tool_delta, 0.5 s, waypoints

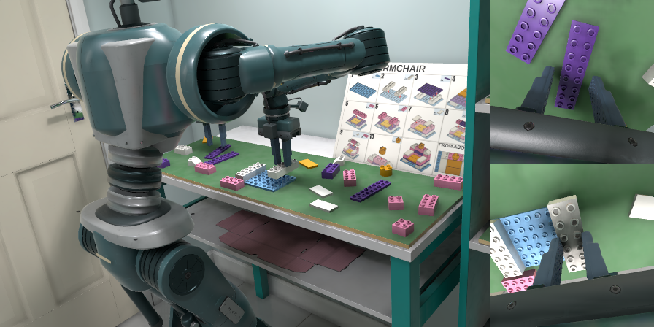R 45 452 1209, 1 100 -1, 72 -1 -69, 24. L -158 480 1538, 0 100 0, -88 0 47, 44. Base. Camera 531, -4 35 94, 99 12 0

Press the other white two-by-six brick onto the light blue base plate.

R488477514501500500476 L497502506500499500500 B501500500
